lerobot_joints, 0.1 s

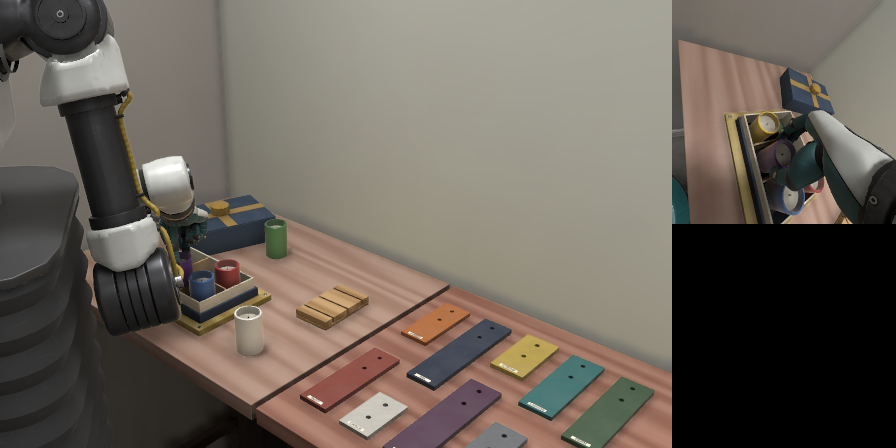R joints -23 10 122 0 -62 15, 322 -277 84, 0 0 -100, 99 -14 0, 38, tips 14 19 124, 24 72 126, 6 73 125, -10 43 56, -22 41 51. Torso joints 436. Base. Camera -1008 -323 758, 89 -16 -42, -18 -98 0
{"j1.pos": -22.9, "j2.pos": 9.6, "j3.pos": 121.6, "j4.pos": -0.1, "j5.pos": -62.4, "j6.pos": 14.7, "grip.pos": 40, "thumb_x.pos": 14.4, "thumb_y.pos": 19.3, "thumb_z.pos": 124.2, "index_x.pos": 24.1, "index_y.pos": 71.8, "index_z.pos": 125.7, "middle_x.pos": 6.0, "middle_y.pos": 72.9, "middle_z.pos": 125.2, "ring_x.pos": -10.4, "ring_y.pos": 42.8, "ring_z.pos": 55.8, "little_x.pos": -21.9, "little_y.pos": 41.3, "little_z.pos": 50.8, "t1.pos": 435.6, "forward.pos": 0.0, "left.pos": 0.0, "turn_left.pos": 0.0}

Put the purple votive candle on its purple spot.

{"j1.pos": -23.0, "j2.pos": 8.9, "j3.pos": 119.1, "j4.pos": -0.5, "j5.pos": -59.7, "j6.pos": 14.3, "grip.pos": 24, "thumb_x.pos": 15.9, "thumb_y.pos": 33.6, "thumb_z.pos": 121.8, "index_x.pos": 22.9, "index_y.pos": 63.0, "index_z.pos": 123.4, "middle_x.pos": 5.9, "middle_y.pos": 66.4, "middle_z.pos": 123.3, "ring_x.pos": -10.5, "ring_y.pos": 42.4, "ring_z.pos": 56.0, "little_x.pos": -21.4, "little_y.pos": 41.3, "little_z.pos": 50.7, "t1.pos": 435.6, "forward.pos": 0.0, "left.pos": 0.1, "turn_left.pos": 0.0}
